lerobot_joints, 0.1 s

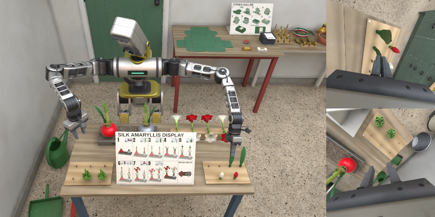R joints 117 48 -112 85 -72 90 -20, 495 -289 259, 0 0 -100, 80 -61 0, 36. L joints 100 73 -120 72 102 -43 -95, 525 532 105, 47 -1 -88, 88 -1 47, 4. Torso joints 335. Base. Camera 1371 68 1254, -73 5 -68, 5 100 3
{"right_j1.pos": 117.2, "right_j2.pos": 48.0, "right_j3.pos": -112.2, "right_j4.pos": 84.7, "right_j5.pos": -72.2, "right_j6.pos": 90.2, "right_j7.pos": -19.5, "right_grip.pos": 33, "left_j1.pos": 100.1, "left_j2.pos": 73.0, "left_j3.pos": -120.1, "left_j4.pos": 72.5, "left_j5.pos": 102.4, "left_j6.pos": -43.3, "left_j7.pos": -95.3, "left_grip.pos": 4, "t1.pos": 335.3, "forward.pos": 0.0, "left.pos": 0.0, "turn_left.pos": 0.0}

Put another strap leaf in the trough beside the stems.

{"right_j1.pos": 117.2, "right_j2.pos": 48.0, "right_j3.pos": -112.2, "right_j4.pos": 84.8, "right_j5.pos": -72.3, "right_j6.pos": 90.2, "right_j7.pos": -19.5, "right_grip.pos": 33, "left_j1.pos": 102.2, "left_j2.pos": 73.9, "left_j3.pos": -119.3, "left_j4.pos": 73.7, "left_j5.pos": 101.0, "left_j6.pos": -46.1, "left_j7.pos": -94.4, "left_grip.pos": 0, "t1.pos": 335.4, "forward.pos": 0.0, "left.pos": 0.0, "turn_left.pos": 0.0}
